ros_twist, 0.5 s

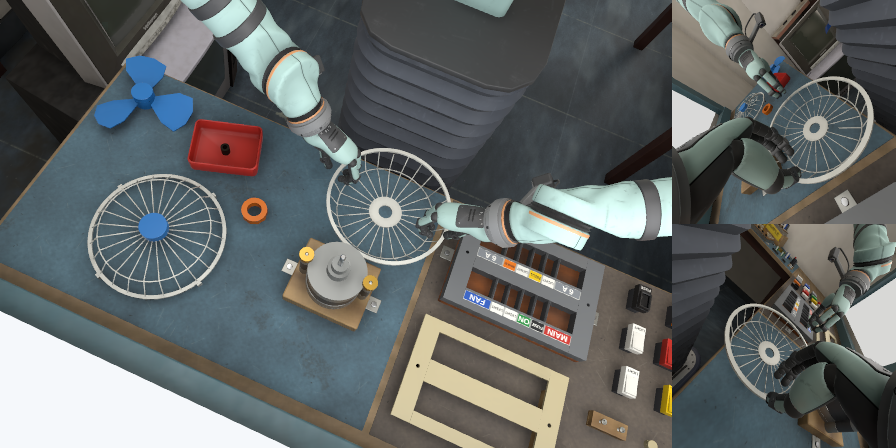R 347 -87 78, 0 0 -100, 19 98 0, 18, tips 13 26 104, 20 56 105, 5 56 105. L 386 108 91, 0 -1 -100, -11 99 -1, 15, tips 13 -27 103, 20 -54 104, 5 -54 104. Base. Camera 714 -15 756, -38 -5 -93, -38 92 11

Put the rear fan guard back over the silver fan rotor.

right_twist: {linear: {x: -0.023, y: 0.001, z: -0.018}, angular: {x: 0.00, y: 0.00, z: 0.11}}
right_gripper: {position: 0.022}
right_thumb: {thumb_x: 0.000, thumb_y: -0.008, thumb_z: 0.002}
right_index: {index_x: 0.000, index_y: 0.001, index_z: 0.002}
right_middle: {middle_x: 0.000, middle_y: 0.001, middle_z: 0.002}
left_twist: {linear: {x: -0.044, y: 0.033, z: -0.042}, angular: {x: -0.01, y: 0.00, z: -0.43}}
left_gripper: {position: 0.022}
left_thumb: {thumb_x: -0.001, thumb_y: 0.012, thumb_z: 0.003}
left_index: {index_x: 0.002, index_y: -0.006, index_z: 0.003}
left_middle: {middle_x: 0.000, middle_y: -0.006, middle_z: 0.003}
cmd_vel: {linear: {x: 0.000, y: 0.000}, angular: {z: 0.000}}
